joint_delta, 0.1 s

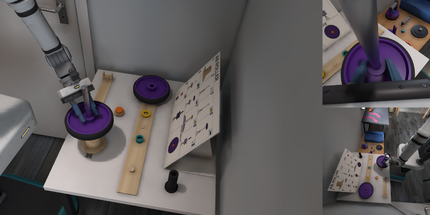R joints -61 26 137 -70 48 -22, 362 221 168, 58 -38 -72, -56 -83 -1, 41. Torso joints 480. Camera 729 -376 952, -13 67 -73, 96 26 7

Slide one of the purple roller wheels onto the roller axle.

R504498500503493493515
